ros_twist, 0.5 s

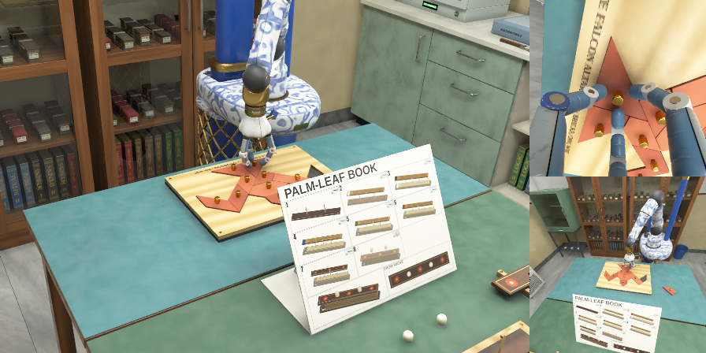R 360 -225 44, 0 2 -100, 99 -16 0, 31, tips 0 -24 146, 20 12 146, -20 12 146. Base. Camera 1627 -1029 849, -72 48 -50, 53 85 4

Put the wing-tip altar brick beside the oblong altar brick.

twist: {linear: {x: 0.024, y: 0.043, z: 0.066}, angular: {x: 0.00, y: 0.00, z: 0.06}}
gripper: {position: 0.032}
thumb: {thumb_x: 0.000, thumb_y: 0.000, thumb_z: 0.000}
index: {index_x: 0.000, index_y: 0.000, index_z: 0.000}
middle: {middle_x: 0.000, middle_y: 0.000, middle_z: 0.000}
cmd_vel: {linear: {x: 0.000, y: 0.000}, angular: {z: 0.000}}
